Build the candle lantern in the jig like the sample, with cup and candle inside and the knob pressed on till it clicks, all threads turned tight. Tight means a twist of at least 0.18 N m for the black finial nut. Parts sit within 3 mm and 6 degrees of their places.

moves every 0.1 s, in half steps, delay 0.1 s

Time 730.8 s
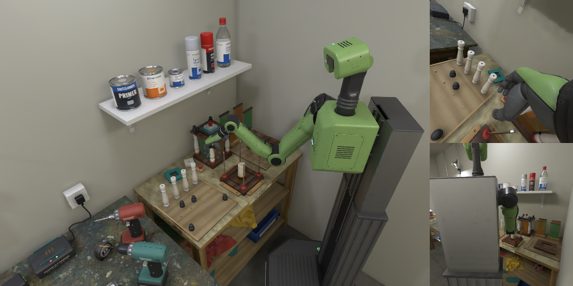C536 R481713519501600491406504535041t515519624i524575625m507575625r490540566e564709509

R398512497510478503500
R408514503512478503500
R430512503510484503500
R454510504508488504500
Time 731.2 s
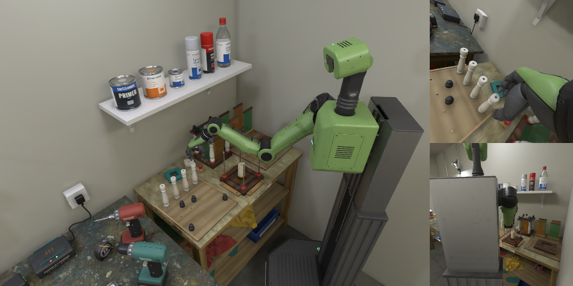C536 R461716518501600497402501521041t515519624i524575625m507575625r490540566e551699507

R478506503
hold
R500500500
hold
hold
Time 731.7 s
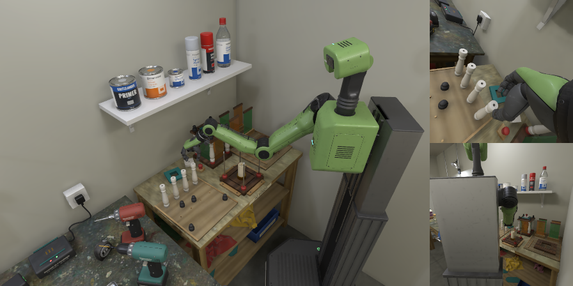C536 R456717519499600500401499517041t515519624i524575625m507575625r490540566e548696507

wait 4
R500514502
R502528504
R502538504
R502536502
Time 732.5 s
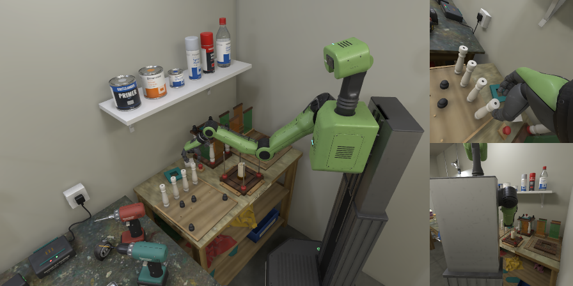C536 R457721519499600500401499517041t515519624i524575625m507575625r490540566e549698507

R500532500
R500524500500500500500
R500514500
hold
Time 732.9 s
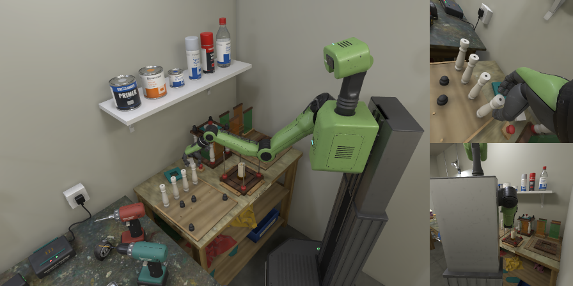C536 R457726519500600500401500517041t515519624i524575625m507575625r490540566e550699507

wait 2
Rt500505500i500495500m500495500
hold
Rt500505500m500495500
Rt500504500i500495500m500495500
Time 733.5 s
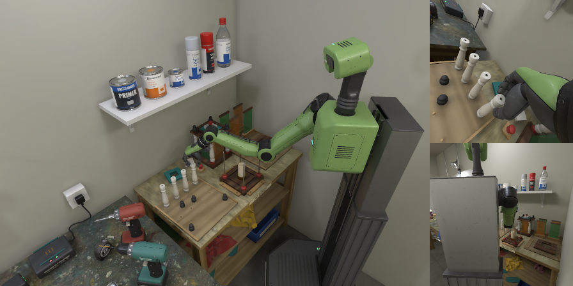C536 R457727519500600500401500517033t515523624i524571625m506571625r490540566e551699507

Rt500504500m500495500
Rt500504500i500495500m500495500
Rt500504500i500495500m500495500
Rt500504500i500495500m500495500
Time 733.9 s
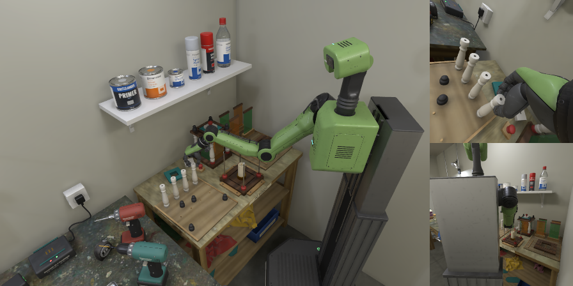C536 R457727519500600500401500517024t515527624i524566625m506565625r490540566e551699507

Rt500499500i500495500m500495500
Rt500505499i500499499m500499499
Rt501513496i499496498m500496497r500501498
Rt502521494i499494498m499494497r500500497
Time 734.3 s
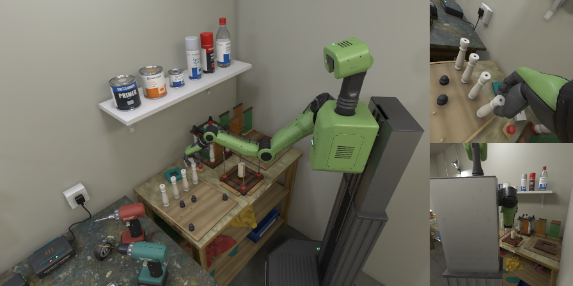C536 R457727519500600500401499517021t515527625i524563625m507563625r490540566e551699507

Ri498492498m499492497
Ri498491498m499491497r500500497
Ri498489497r500500497
hold
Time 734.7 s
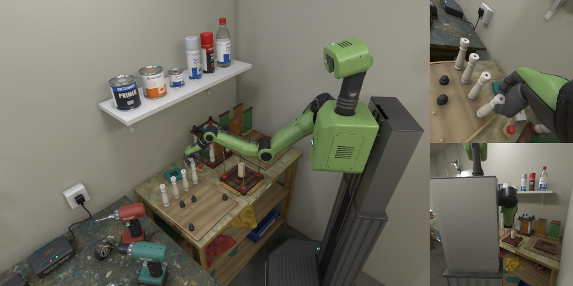C536 R457727519500600500401499517018t515530624i524564626m505562625r490540562e551699507

Rr500501497
Ri498490497r500497498
hold
hold
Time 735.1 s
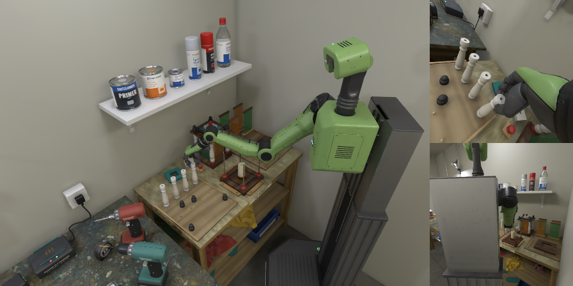C536 R457727519499600500401499517018t515530624i524564625m505562625r490538559e551699507

hold
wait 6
R500490500
R500478500
R500466500
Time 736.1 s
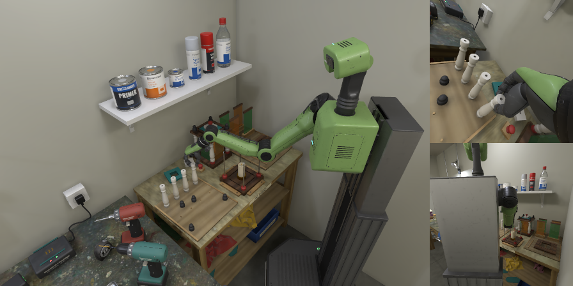C536 R457726519499600500401499517018t515530624i524564625m505562625r490537559e550699507

R500460500
R500462500
R500470500
R500484500
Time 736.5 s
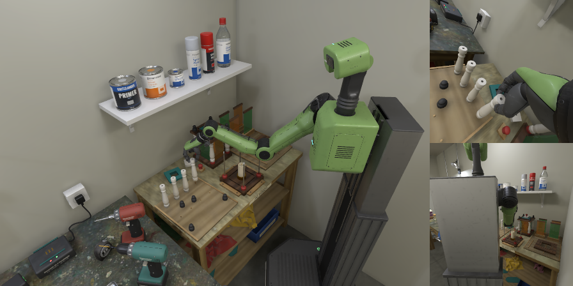C536 R457718519499600500401499517018t515530624i524564626m505562625r490537559e549697507

hold
hold
R500498500
R500492500e500492500
R500480500e500482500
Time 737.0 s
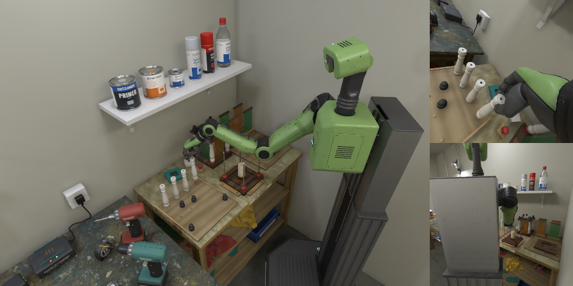C536 R457717519500600500401500517018t515530624i524564626m505562625r490537559e548696508

R500468498e500468500
R502456498e500458500
R502446498e498452500
R500444500e496452500
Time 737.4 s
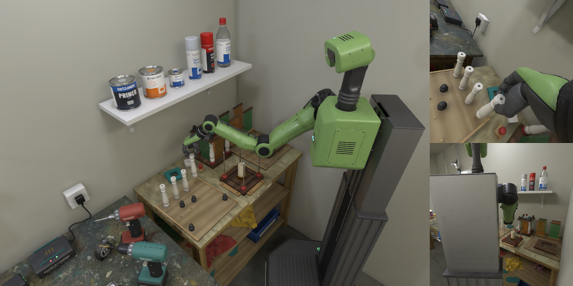C536 R457710519500600500401500517018t515530624i524564626m505562625r490537559e548690507

R500454500e498456500
R500456500e500456500
R500458500e500456500
R500456500e500456500
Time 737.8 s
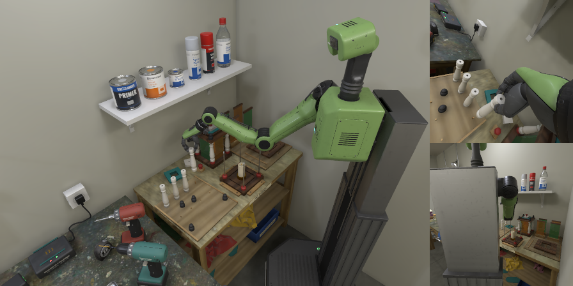C536 R457700519500600500401500517018t515530624i524564626m505562625r490537559e547681508

R500458500e500458500
R500460500e500458500
R500458500e500458500
R500456500e500458500
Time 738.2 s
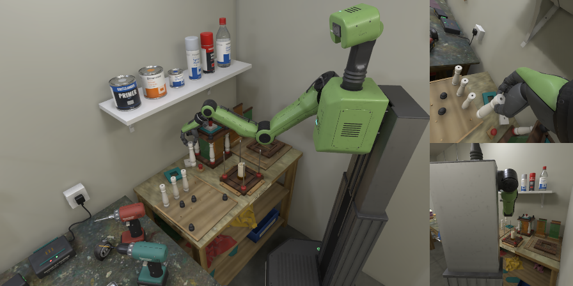C536 R457691519500600500401500517018t515530624i524564626m505562625r490537559e547671508

R500458500e500458500
R500460500e500458500
R500468500e504460500
R500478500e504470500
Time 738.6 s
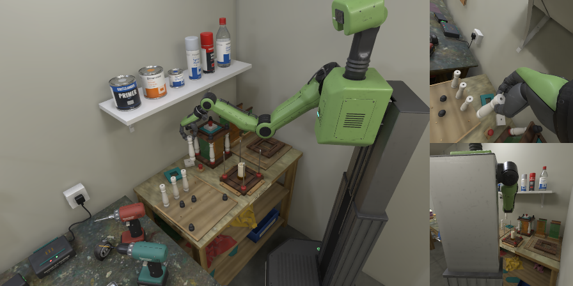C536 R457682519500600500401500517018t515530624i524564626m505562625r490537559e547662508

hold
hold
hold
hold
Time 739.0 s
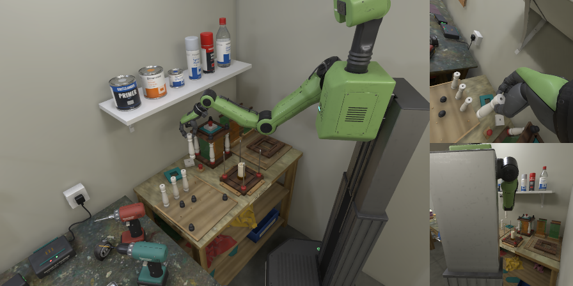C536 R457679519500600500401500517018t515530624i524564626m505562625r490537559e548659507

hold
R516494505500504500500
R535488514500508502500
R561482523500512504500
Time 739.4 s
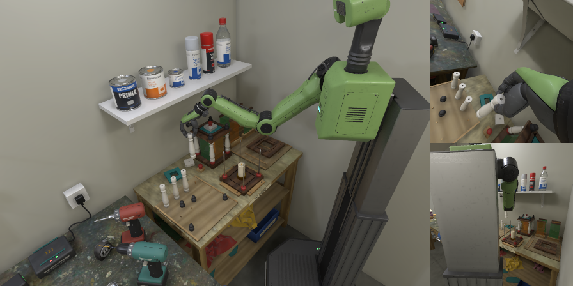C536 R459679520499600500402499519018t515530624i524564626m505562625r490537559e549659508

R585476526500516506500
R603476521500518504500
R611478517500516502500
R611484509500514500500
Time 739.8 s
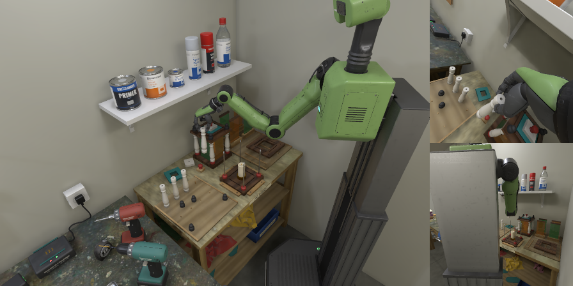C536 R477674525495600500405495530018t515530624i524564626m505562625r490537559e560668511

R604492503500512498500
R582498500500508496500
R558502499500506494500
R530504499
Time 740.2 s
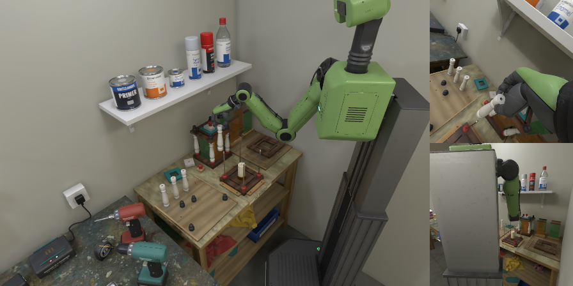C536 R496672525496600501407496537018t515530624i524564625m505562625r490537559e573675514

hold
R500500500
hold
hold
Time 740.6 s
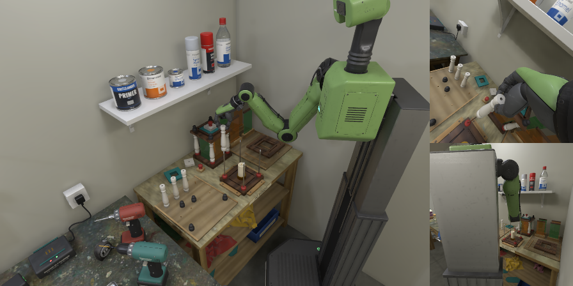C536 R499673525498600501407497538018t515530624i524564626m505562625r490537559e575676515

hold
R498506500
R498510500
R500510500
R500508500
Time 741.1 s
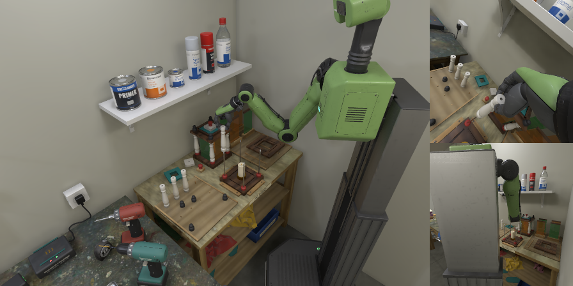C536 R499674526498600501407497538018t515530624i524564626m505562625r490537559e576676515

R500506500
R500506500
R500506500
R500506500
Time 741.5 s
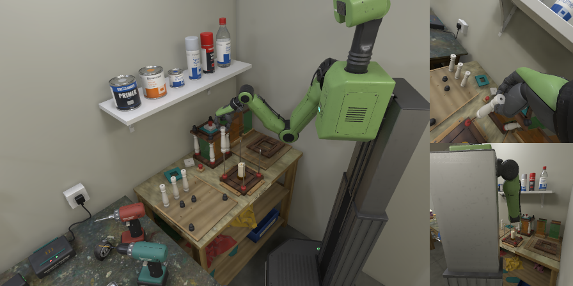C536 R499676526498600501407497538018t515530624i524564626m505562625r490537559e577677515

R500504500
R500504500
hold
hold
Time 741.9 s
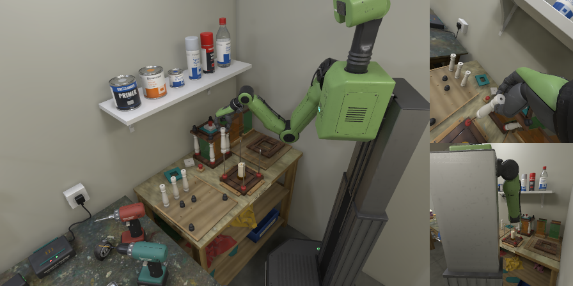C536 R499677526498600501407498538018t515530624i524564626m505562625r490537559e578677514

hold
R500512498
R500524498500498500500
R502532500
R500536500
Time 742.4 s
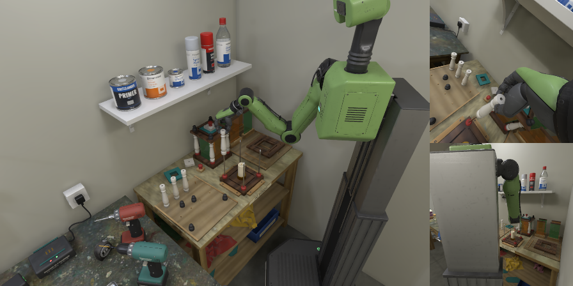C536 R499680525498600501407497537018t515530624i524564626m505562625r490537559e579678514

R500546500500498500500
R500556500
R502570500500498500500
R500576500500496500500
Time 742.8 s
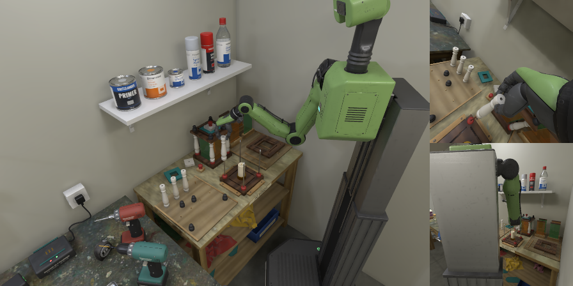C536 R499691526498600501407498536018t515530624i524564626m505562625r490537559e585680513

R500578498
R500576498500498502500
R500566500500498502500
R500554500
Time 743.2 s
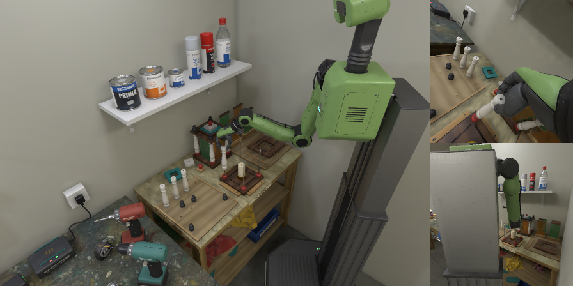C536 R499707526498600501406497534018t515530624i524564626m505562625r490537559e592682511

R500540500500498500500
R500532498
R500528500
R502526500500498500500
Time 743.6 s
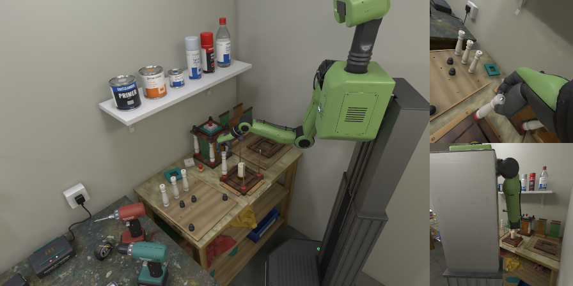C536 R499715526498600501406498533018t515530624i524564625m505562625r490537559e594682510

R500514500
hold
R500500500
hold
Rt501513497i499492498m500494498
Rt500504499i500497499m500498499
Rt500499500i500501500m500501500
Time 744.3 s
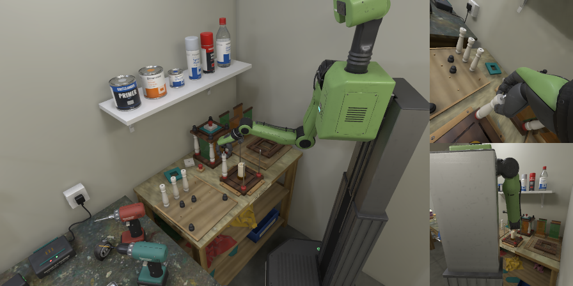C536 R499718526498600501405497532018t515530624i524564626m505562625r490537559e595683509

Rt500498500i500502500m500502500
Rt500497500i499504500m500503500
Rt500496500i499504500m500504500
Rt500494500i500506500m500508500r500501503
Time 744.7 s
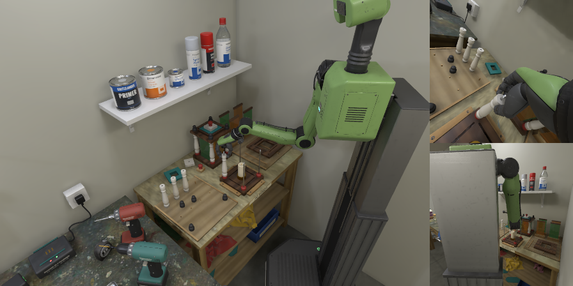C536 R499718526498600501405497532023t515528624i524567626m505564625r490537559e595683509

Ri500504500m501506500r500501504
Rr500502506
hold
Rr500502503
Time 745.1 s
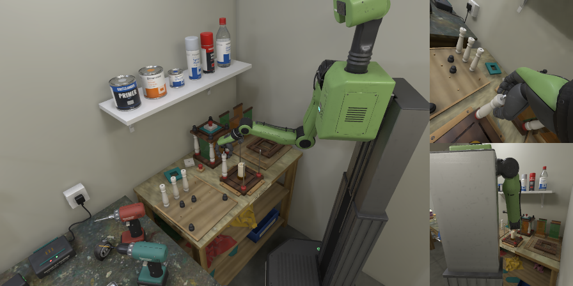C536 R499718526498600501405497532035t515522624i524572626m506571625r490539563e595683509

Rr500501502
hold
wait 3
R500486500t500497500i500503500m500503500
R500472500500502500500
